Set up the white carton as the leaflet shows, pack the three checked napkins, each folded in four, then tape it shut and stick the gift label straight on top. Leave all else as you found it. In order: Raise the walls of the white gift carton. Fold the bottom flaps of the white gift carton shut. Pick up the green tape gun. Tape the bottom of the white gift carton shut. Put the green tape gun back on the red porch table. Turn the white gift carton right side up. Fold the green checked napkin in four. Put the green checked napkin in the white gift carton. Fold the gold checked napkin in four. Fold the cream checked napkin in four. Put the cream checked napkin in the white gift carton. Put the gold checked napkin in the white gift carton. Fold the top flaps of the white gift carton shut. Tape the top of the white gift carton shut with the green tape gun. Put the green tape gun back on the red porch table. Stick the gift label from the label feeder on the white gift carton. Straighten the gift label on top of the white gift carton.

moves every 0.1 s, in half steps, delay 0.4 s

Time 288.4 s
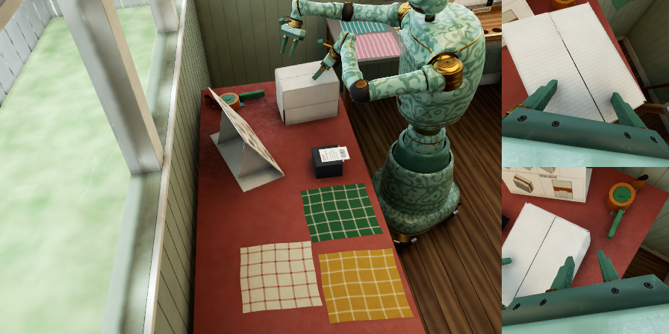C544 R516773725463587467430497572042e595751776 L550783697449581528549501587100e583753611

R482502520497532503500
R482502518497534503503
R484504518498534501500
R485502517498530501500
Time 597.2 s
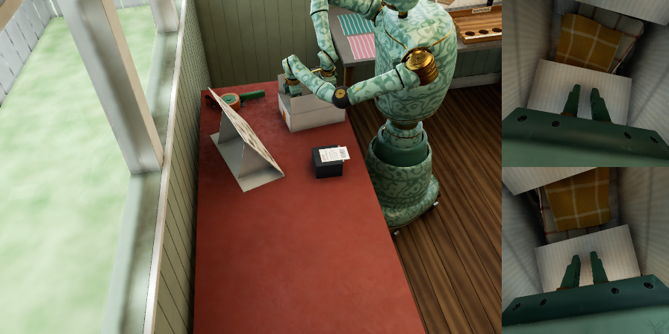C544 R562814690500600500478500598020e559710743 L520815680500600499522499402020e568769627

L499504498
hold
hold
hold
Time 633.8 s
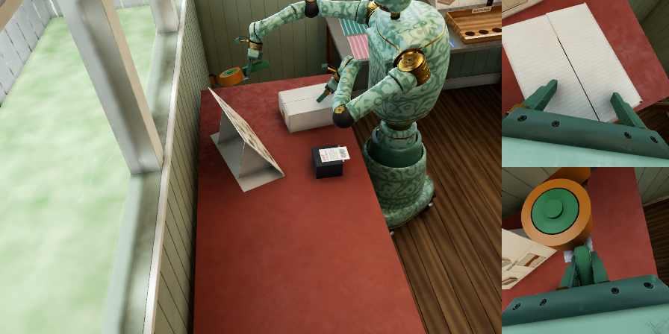C544 R469793723468592476499525597022e551737770 L553806686447581527547501588100e566774602

R522458479480512484500
R522456479480512484500
R522456479480510482500
R522458479480510482500
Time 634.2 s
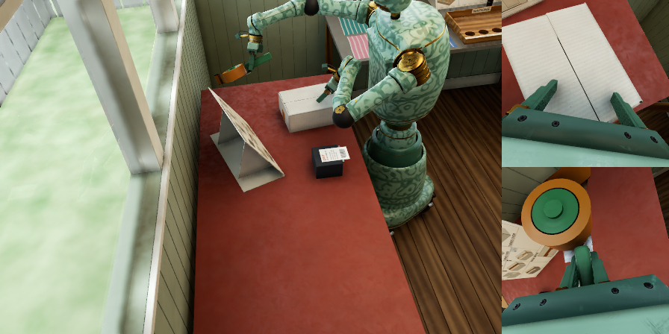C544 R474785719480592466512537592022e551734769 L553806686447581527547501588100e566774602

R522458479480512482500
R521464483480512482500
R520474487480510482500e502514509
R520478489480510482500e501524511
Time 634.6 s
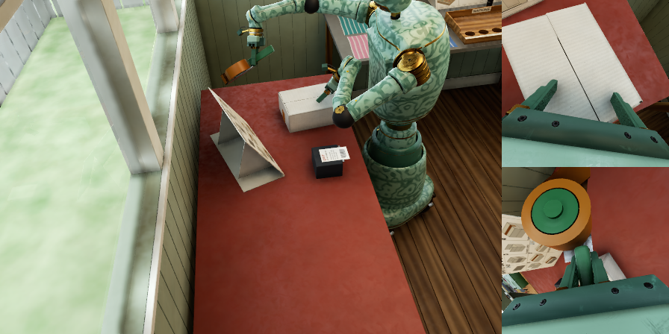C544 R479776715490588454527547584022e551732769 L553806686447581527547501588100e566775602

R519480491482512482500e503522513
R520478489482512482500e504522514
R520478489480510482500e504522514
R519478491480510482500e504522514
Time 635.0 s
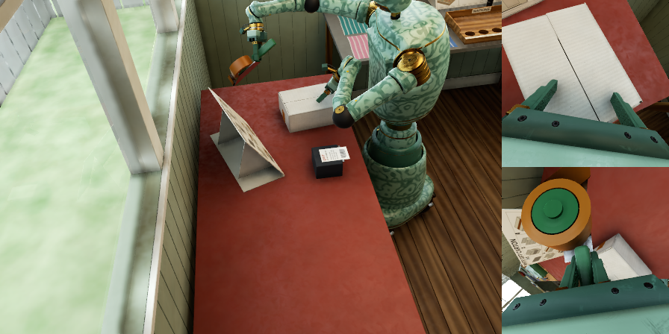C544 R484769711498582443541553574022e551732770 L553806686447580527547501588100e566775602

R519478491482510482500e506524514
R520476489482510482500e506524514
R520478489481512480500e506528514
R517478490480512482500e510528517
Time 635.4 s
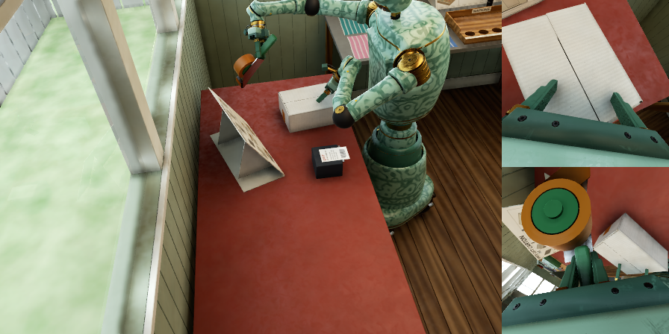C544 R488765709505573432556555562022e552737773 L553806686447580527547501589100e566775602

R519478491482510482500e510528515
R519478491482510482500e509530513
R517478492482510484500e509530513
R510486494488506490500
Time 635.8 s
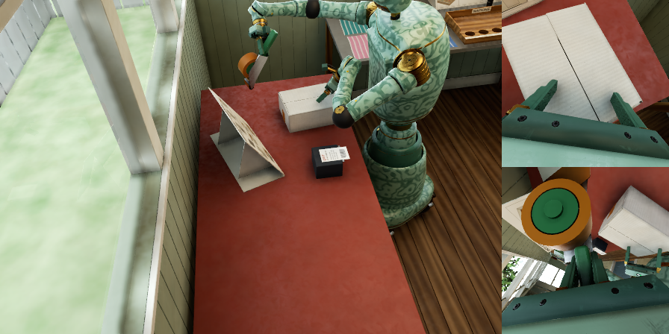C544 R492761706509562422570552549022e553743776 L553806686447581527547501589100e566775602

hold
hold
hold
R502496501
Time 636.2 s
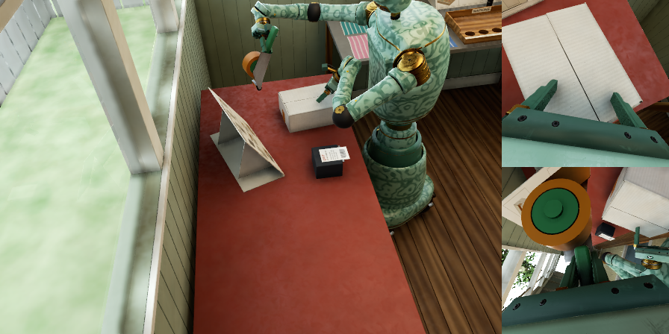C544 R496756705509550414580548536022e555749779 L553806686447581527547501589100e566775602

L504510499
B500501499
L502510501 B500503499
L501510502 B499504498
L501510504 B499504498
L501510504 B499505498
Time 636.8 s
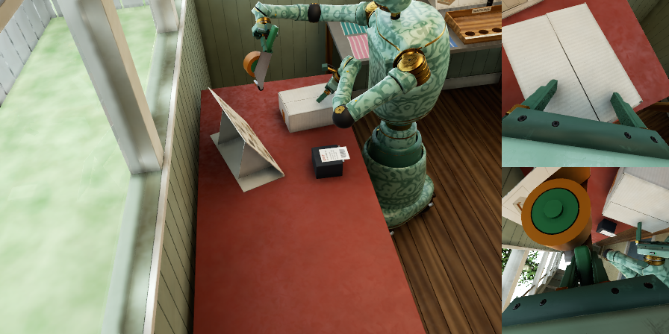C544 R496756704510548413581547535022e555750779 L553806686447581527547501589100e566775602

L500510506499500498500 B499506497
L500510506 B499507496
L500510508497498497500 B499508496
L499510510 B499509495
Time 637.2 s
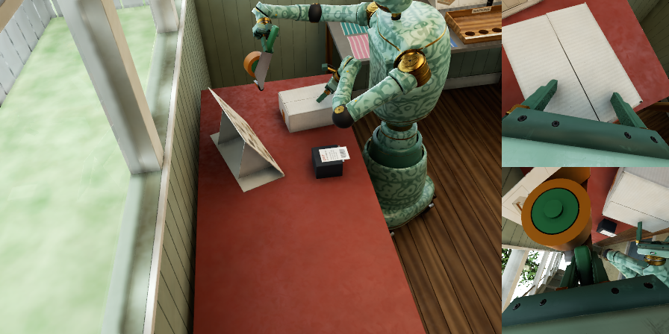C544 R497756704509548413581547534022e556750778 L553806686447581527547501589100e565775602

L497510512 B498510495
L497510512498500499500 B498510495
L498510514498498499500 B498511494
L496510513 B498512494
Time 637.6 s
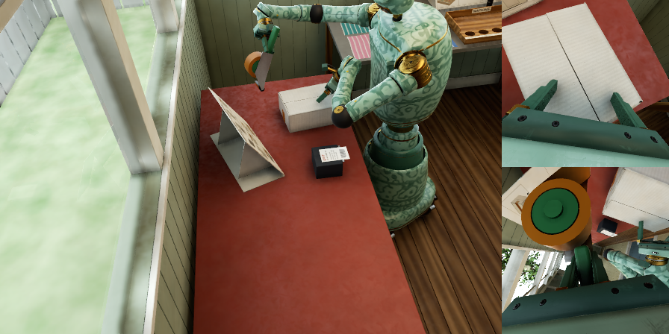C544 R498756702508548413582547533022e558750776 L553806686447581527546501589100e565774602

L496510515499498498500 B498512494
L496510515 B498513493
L495510517497498497500 B498514493
R500498500 L495510517497498497500 B498514492
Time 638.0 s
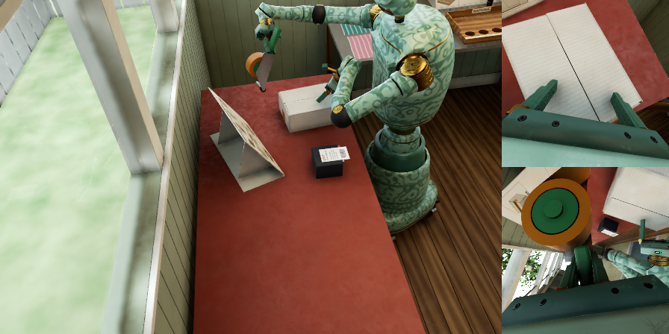C544 R499756700507548413582547532022e561749773 L553806686447580527546501589100e564774602

L495510519499498498500 B498515492
L494510521498498499500 B498515492
L494510521498498499500 B497516492
L494510521499498498500 B497516492
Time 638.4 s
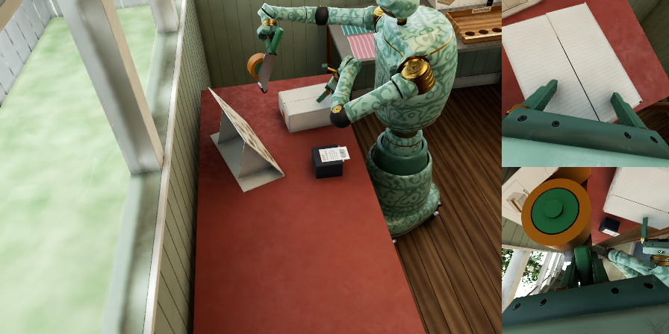C544 R501756697505548413583547530022e564750769 L553806686447581527546501589100e563774602

L494510521499498498500 B498516492
L494510521499498498500 B498516492
L494510521499498498500 B497517491
L493510523499498498500 B497517491
